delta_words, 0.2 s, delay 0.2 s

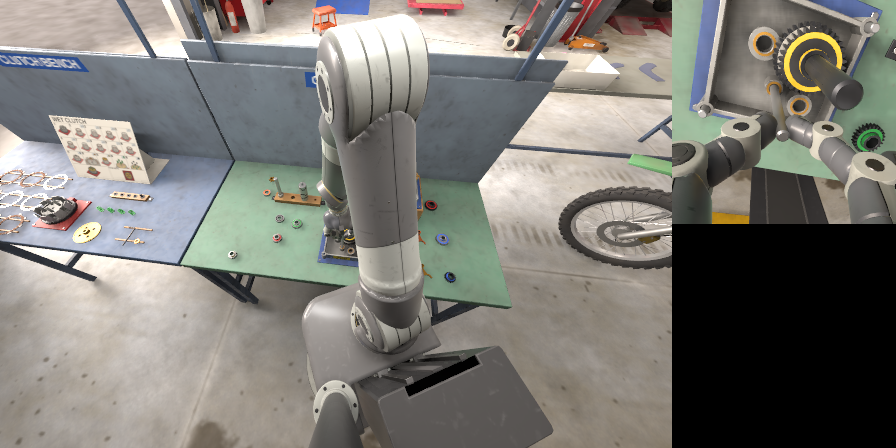R 27 757 430, 11 99 2, 99 -11 13, 3, tips 0 -17 175, 30 95 176, 0 10 178, -30 95 176. Base. Head -19 58. Camera 892, 0 84 54, 100 0 0

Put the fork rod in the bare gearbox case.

R up 3 tipaway 0 open 3t500498500i500500500m500502500r500500500 B500500500 E500500
